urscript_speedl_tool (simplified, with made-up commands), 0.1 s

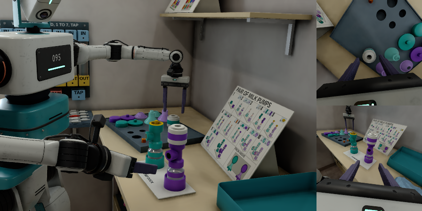R -36 380 837, 51 41 76, 83 0 -56, 73. L 91 423 1585, 0 100 0, -98 0 21, 76. Base. Camera 529, 1 25 97, 100 -3 0

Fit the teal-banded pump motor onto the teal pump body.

right: speedl(in_tool([0.000, 0.000, 0.000, 0.00, 0.00, 0.00]), a=5)
right: rq_move(109)
left: speedl(in_tool([0.006, 0.007, 0.081, 0.00, 0.00, 0.00]), a=5)
left: rq_move(103)
set_base([0.000, 0.000, 0.00])
